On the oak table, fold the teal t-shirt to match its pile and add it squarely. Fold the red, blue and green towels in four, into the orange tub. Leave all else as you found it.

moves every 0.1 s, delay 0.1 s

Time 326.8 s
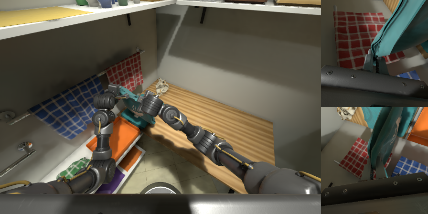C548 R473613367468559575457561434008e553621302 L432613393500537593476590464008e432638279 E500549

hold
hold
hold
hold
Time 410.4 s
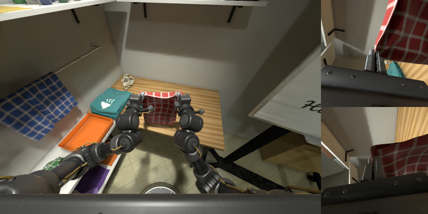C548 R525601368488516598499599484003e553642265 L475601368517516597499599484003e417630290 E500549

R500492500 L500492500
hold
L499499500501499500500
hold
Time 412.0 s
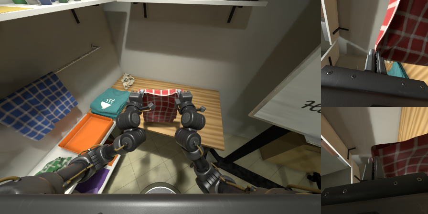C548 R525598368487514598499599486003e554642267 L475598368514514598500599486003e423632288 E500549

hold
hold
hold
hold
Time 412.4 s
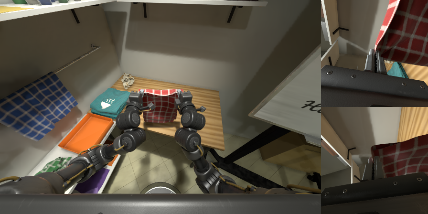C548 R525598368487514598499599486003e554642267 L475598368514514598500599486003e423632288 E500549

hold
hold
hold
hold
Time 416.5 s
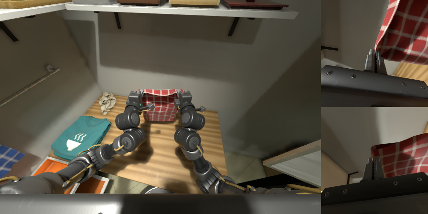C548 R524598368487514598499599486003e554642266 L474598368514514598500599486003e424632290 E500549

B502500578
R499500500 B502500580
B503500580
B503500582
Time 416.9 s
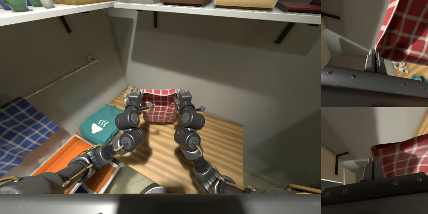C548 R524598368487514598499599486003e554642265 L474598368514514598500599486003e425632290 E500549

B502500585
R500499499500499499500 B502500585
R500499499 B503500585
B503500583
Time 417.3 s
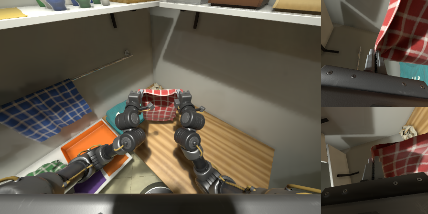C548 R524598368486514598500599486003e555642265 L474598368514514598500599486003e425632290 E500549

L500500500 B503500585
B503500583
B502500581
L500500499 B502500579
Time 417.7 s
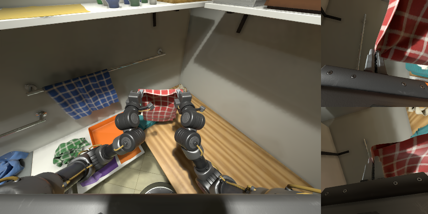C548 R524598368486514598500599486003e555641265 L474598368514514598500599486003e424632290 E500549

B502500576
B503500574
B503500570
B502500566
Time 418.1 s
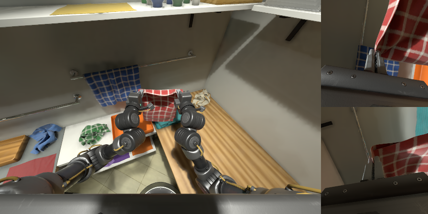C548 R524598368486514598500599486003e555642266 L474598368514514598500599486003e424632290 E500549

B502500562
R501499498 B502500557
L501499499 B501500552
B501500547
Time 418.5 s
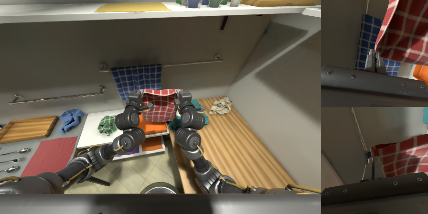C548 R524598368486514598500599486003e555642266 L474598368514514598500599486003e424632290 E500549

B502500541
B502500536
L501500501 B501500530
R501500500 B501500525
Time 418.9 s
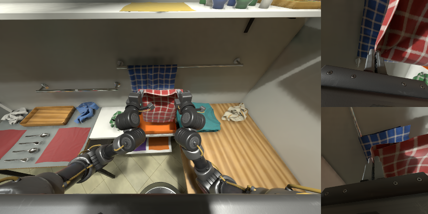C548 R524598368486514598500599486003e555642267 L474598368514514598500599486003e423632289 E500549

B500500519
R501500499500501500500 B500500513
R502500499 L501500500
R501500500 L501500500
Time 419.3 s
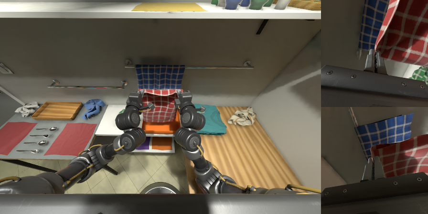C548 R524598368487514598500599486003e554642267 L474598368514514598500599486003e423632288 E500549

hold
hold
hold
hold
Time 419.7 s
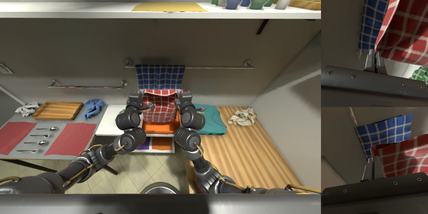C548 R525598368487514598500599486003e553642267 L475598368514514598500599486003e423632288 E500549

hold
hold
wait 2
R500500499 L500500499
R501499495502500500500 L500499495502500500500
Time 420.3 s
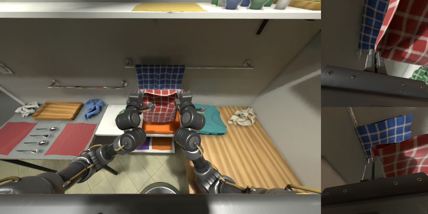C548 R525598368487514598500599486003e553642267 L475598368514514598500599486003e423632288 E500549

R503499490504500500500 L501499490504500500500e502509485
R504499483507500500500 L502499484507500500500e503514474
R506500479508500500500 L503499480508500500500e503517467
R505500477509500500500 L503499478509501500500e499516465
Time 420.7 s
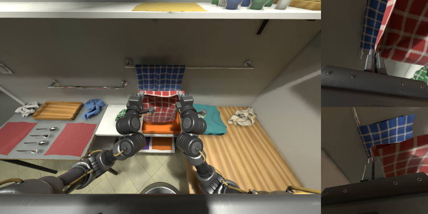C548 R526598363487508599500600492003e557643263 L475598364514508599500600492003e424635282 E500549

R504500477510500500500 L503501478510501499500
R503502478510500500500 L501502478510500499500
R502503479509500500500 L501503479509500500500
R502504479508500500500 L501503479509500500500
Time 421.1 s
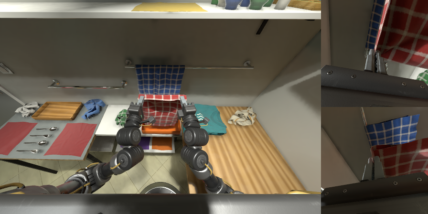C548 R527598354487495599500600505003e565646252 L476598355515495599500600505003e422641270 E500549

R502504479508500500500 L501504479508500500500
R501505480508501500500 L500505480507500500500
R500506481507501500500 L500506481507500500500
R500509485507500500500 L499509485507500500500
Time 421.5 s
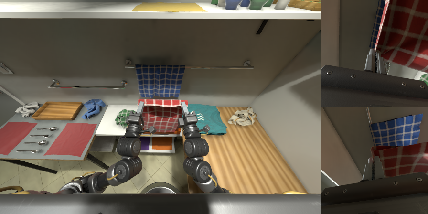C548 R527600346488485598500599516003e571646242 L476600347515485598500599515003e418643262 E500549

R500511489506500500500 L499512489506500500500
R500515494 L499515495
R500517498500500500500 L500517498500500500500e492499497
R500519501 L500518500
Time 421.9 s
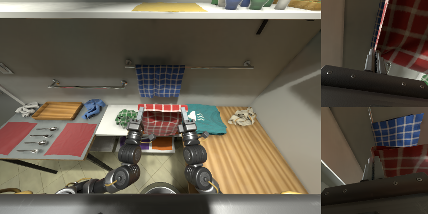C548 R527605342487479597500598522003e576646235 L476605343515479597500598521003e413643256 E500549

R500519502498500500500 L499518501498500500500
R501515501 L499515502
R501510501 L500510501
hold
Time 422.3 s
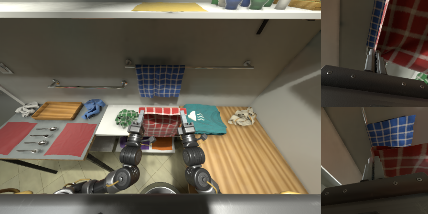C548 R527611342487481597500598520003e578646233 L476611343516481597500598519003e411643255 E500549

L500502500
hold
hold
hold
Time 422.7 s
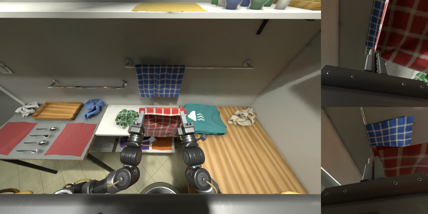C548 R527612343487481597500598519003e578646233 L476612343516481597500598519003e411643255 E500549

hold
hold
hold
hold
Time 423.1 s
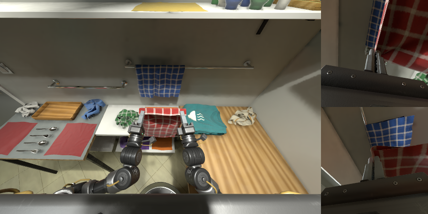C548 R527612343487481597500598519003e578646233 L476612343516481597500598519003e411643255 E500549

hold
hold
hold
hold
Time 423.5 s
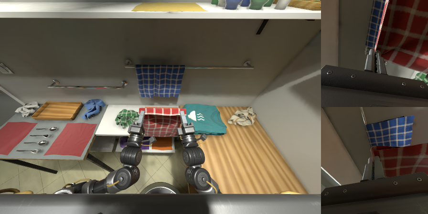C548 R527612343487481597500598519003e578646233 L476612343516481597500598519003e411643255 E500549

hold
hold
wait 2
R500502503498500500500 L500501504498500500500
R500503508496500500500 L500502508497500500500
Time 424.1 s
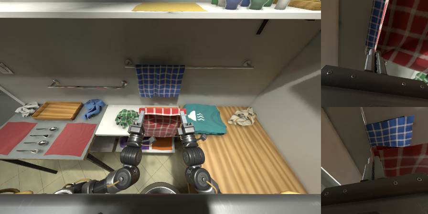C548 R527612343487481597500598519003e578646233 L476612344516481597500598519003e411643255 E500549

R500505513495501500500 L500504513495500500500
R501506517494501500500 L500506516493500500500
R501507518493500500500 L500507518493500500500
R500507517492500500500 L500508517493500500500
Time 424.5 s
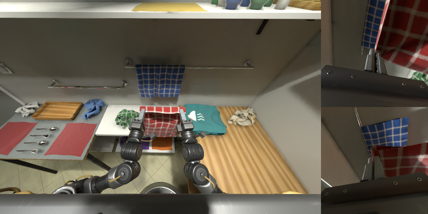C548 R528614348488488599500599512003e576646237 L476614349516489598500599511003e412642258 E500549

R500508516492500500500 L499508517493499500500
R500508516492500500500e498499518 L499508516492499500500
R501509517492500500500 L500509517491500500500
R501510518492500500500 L500509517491500500500
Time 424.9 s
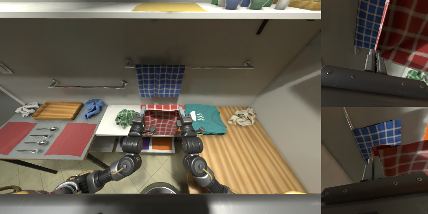C548 R528618355487499599500600501003e574646243 L476618356515499599500600501003e414642263 E500549

R501511518491500500500 L500511517491500500500e500495517
R500511517490500500500 L500512518491500500500
R500512517490500500500 L499513517491500500500
R500513517491500500500 L499513517490500500500
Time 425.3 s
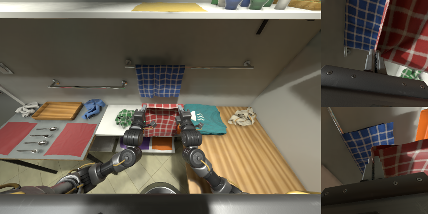C548 R528622362487511599499599489003e574645250 L476622363515511598500599489003e414640269 E500549

R501514517491500500500 L500513516490500500500
R501514516490500500500 L500514517490500501500
R501514517490500500500 L500515517491500501500
R500515518491500500500 L500515518491500500500
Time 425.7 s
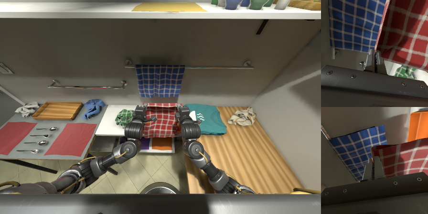C548 R528628369487523596499597476003e573644257 L476628370515524596500597476003e414638275 E500549

R500516519492500499500 L500515519492500500500
R500516519492500499500 L500515520492500500500e494492515
R501516520493500500500 L500516519493501500500e494492514
R501516520493500500500 L499517519493500500500
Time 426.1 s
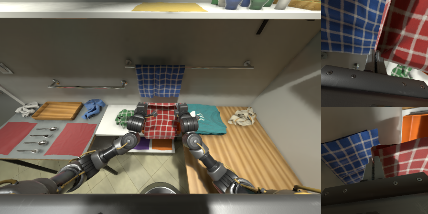C548 R528634377487534593500594466003e572642265 L476634378515534593500594466003e414635280 E500549

R500516520493500500500 L499517520493500500500
R501516519494500500500 L500516520493500500500
R501516520494500500500 L500516519494501500500
R501516520494500500500 L500516519494501500500
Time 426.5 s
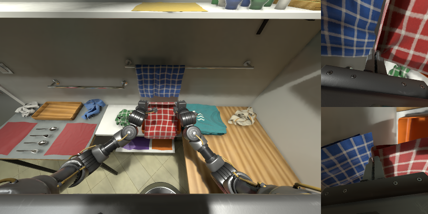C548 R528641385487542590499591458003e572640271 L476641386515542589500590457003e415633284 E500549

R500514521494500500500 L500515521494500500500e508495511
R500514521494500500500 L500514522494500500500
R501513521495500500500 L500513521495500500500
R501512520496500500500 L500511520496500500500
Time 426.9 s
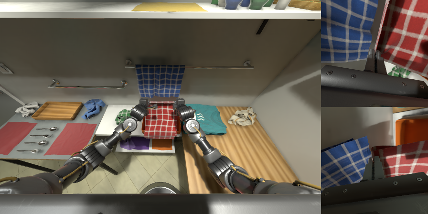C548 R528647394487549586499587450003e569638278 L476647394515549586499587450003e418631288 E500549

R501510520497500500500 L500510520497500500500
R500509520497500500500 L500510520497500500500
R500509520497500500500 L500509520
R500508520497500500500 L500509520498500500500e509491514
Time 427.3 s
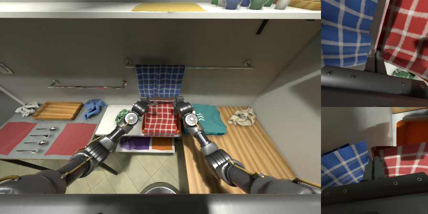C548 R528651402487553584499584447003e566635284 L477651403515553583500584446003e423629293 E500549

R501506517 L500506517498500500500
R501504512 L500504512498500500500
R500502506499500500500
hold
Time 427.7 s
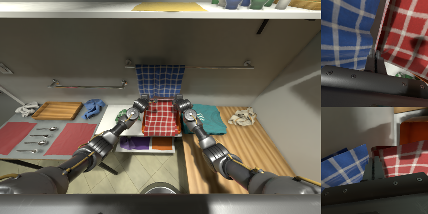C548 R528653408487555583499583445003e564631290 L477653409515555582500583444003e427626297 E500549

L500500499
hold
hold
hold
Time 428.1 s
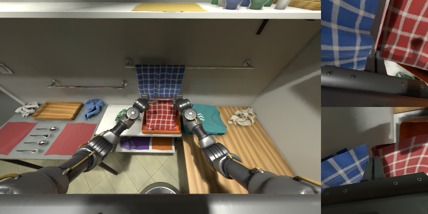C548 R528654408487555582499583444003e564631291 L477654409515555582500583444003e427626298 E500549

hold
hold
hold
hold
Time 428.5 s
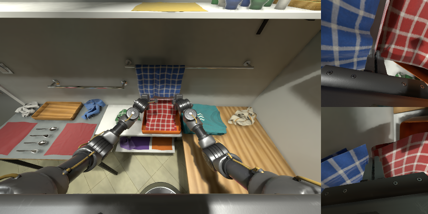C548 R528654408487555582499583444003e564631291 L477654409515555582500583444003e427626298 E500549

hold
hold
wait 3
R501505499498500500500 L500505500498500500500
R501512499496500500500 L500512499496500500500
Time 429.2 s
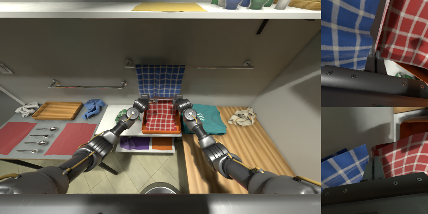C548 R528654408487555582499583444003e564631291 L477654409515555582500583444003e427626298 E500549

R500518498494500500500 L500518498493500500500
R500522498492500500500 L499522497491500500500
R500522497491500500500 L500522497491500500500
R500521495490500500500 L500521496490500500500
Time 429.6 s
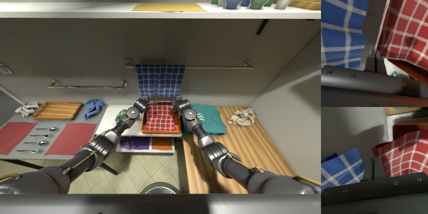C548 R528660408487561578499578438003e562630292 L477660408515562577499578438003e429626298 E500549

R500519492490500500500 L500519493490500500500
R500518490490500500500 L500517490490500500500e504497503
R500516487489500500500 L500516487490500500500
R500515485489500500500 L499515486490500501500
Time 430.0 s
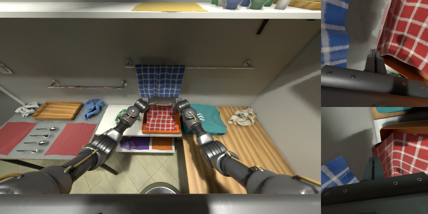C548 R528668405487571569499570428003e560629293 L477668406515571568500569428003e432625299 E500549

R500515484490500499500 L500515484489500500500
R500515484490500500500 L500514484489500500500
R500514484490500500500 L500514483489500500500
R500513483489500500500 L500514483490500500500
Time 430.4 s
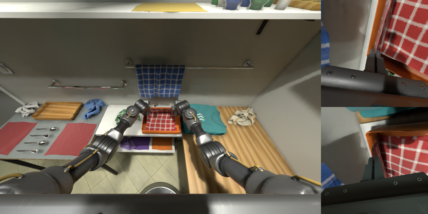C548 R528674399487580558499559419003e559629293 L477674400515580557499558419003e435625299 E500549

R500513482489500500500e491502497 L500514482490500500500
R500514481490500500500 L499514481490500500500
R500513480490500500500 L499513480490500501500
R500512481490500499500 L500512480490500501500
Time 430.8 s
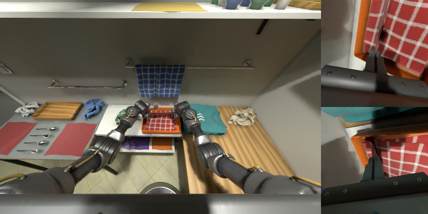C548 R528680392486588546499546411003e556630291 L477680392515588546499546411003e437627297 E500549

R500512481490501500500 L500512480490500500500
R500512481490500500500 L500512481490500500500
R500512481490500500500 L500512481490500500500
R500511481490500500500 L500511482490500500500
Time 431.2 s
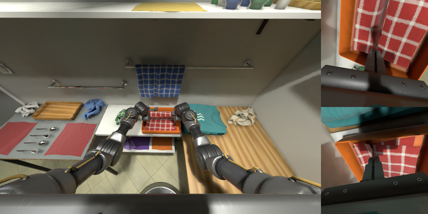C548 R528685384486593534499534406003e554630290 L477685385515593534499534406003e440628296 E500549

R500511481490500500500 L499511482490500500500e505498502
R500511482491500500500 L500510482490500500500
R500512484491500500500 L500511483491500500500
R500514484491500500500 L500513484492500500500
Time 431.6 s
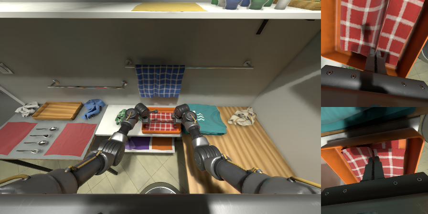C548 R528689377486597522499522402003e552631290 L476689377515597521499521402003e442628295 E500549

R500514486493500500500 L499515486493500501500
R500514488494500499500 L500515488494500501500
R500511492496500499500 L500512492495500500500
R500508494497500500500 L500508494
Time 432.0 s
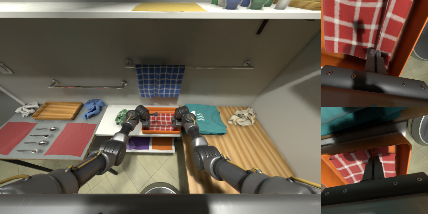C548 R528695371486598512499512401003e551630290 L476695372514598511499512401003e444627295 E500549

R500505497 L500504497
hold
hold
hold
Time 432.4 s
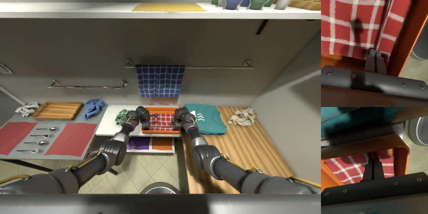C548 R528697370486599509499509400003e551630290 L476697371514599509499510400003e444627296 E500549

hold
hold
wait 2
R500500498499500500510 L499501497498500500510
R500499496498500500500 L499500495497500500509
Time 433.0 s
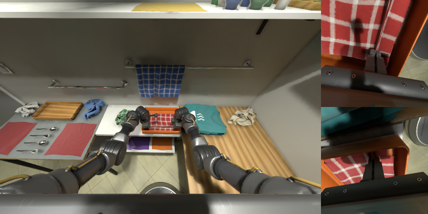C548 R528697370486599509499509400003e551630290 L476697370514599509499509400003e444627296 E500549

R500498495498500500500 L500499494
R500495495 L500497495
R500489497 L500490497
R500482499500500500503 L500482499500500501504
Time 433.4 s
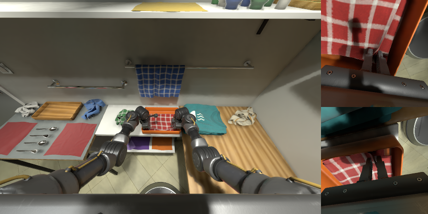C548 R528696367486599507499507400013e551631289 L476696368514599507499507400012e445628294 E500549

R500473501 L500473501
R500467503500500500505 L500467503501500500509
R501472503504500500500 L499472503504500499500
R501481502508500500508 L498481502507500500508
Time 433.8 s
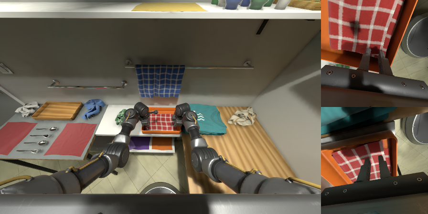C548 R528685368486599508499508400021e549631288 L476685369514599508499508400021e448629293 E500549

R502485501512500500500 L496485501512500500500
R502483503515500501507 L496483502515501499507
R502482503517500501500 L495482503517501499500e483514480
R502482503517500501507 L495482504517500499507e477512482
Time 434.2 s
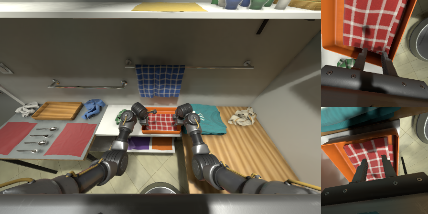C548 R528678369485596525498525403036e550635282 L475678370515596524499525403036e446633286 E500549

R501484504517499500500 L495484504517500499500
R501485504518499501504 L496485505518501499504
R502486504518499501500 L496486505518501499500
R502486504517499501505e526508483 L496486505517501499505
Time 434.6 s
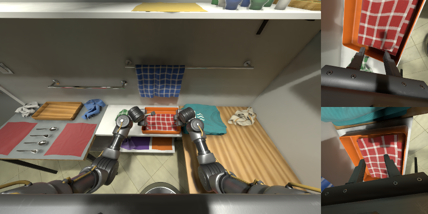C548 R529672371485587547499548412047e557640273 L473672372516587547498548412047e435638279 E500549

R501487505517499501500e528506486 L496487505517501498500
R501487506517499501505e530504488 L496487506517501498504
R502488506518499501500e531502490 L496487507518501499500
R502487507518499501504 L497487507518501499505
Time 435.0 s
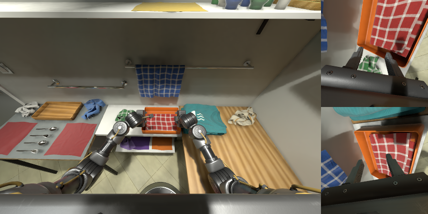C548 R530666373483573566500567426057e568642267 L471666374518573565499567426056e418638276 E500549

R502488507518499501500 L496488506518501499500
R502488506517499501505 L496488506517501499505e479495496
R502489506517499501500 L496489506517501499500e486497496
R502488507518499501504 L496488507518501499504e492499494
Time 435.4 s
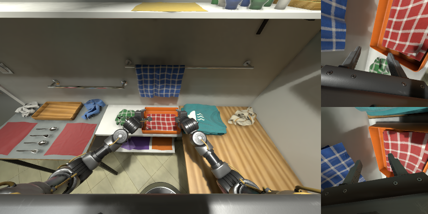C548 R530661376482555581499583444066e577642264 L470661377520555581499583444066e406635276 E500549

R501489507518500501500 L496489506518501499500e496502492
R501489506517500500504 L496489506518501499504e499503492
R501489506517500500500 L497489506517500499500e502504493
R501489506518500500504 L496489506517500500504e505504495
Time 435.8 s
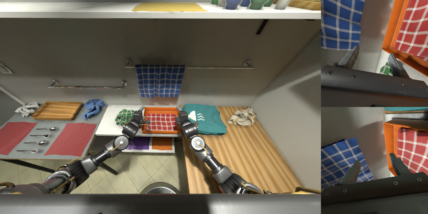C548 R531656378481534592499594465074e579643260 L468657379522534591499594466074e404635273 E500549

R502490506518500500500 L497489506518500500500e506504496
R501490506517500500503 L497490506518500500503e507503497
R501490506517500500500 L497491506517500500500
R501490507518500500504 L496491507517500500504
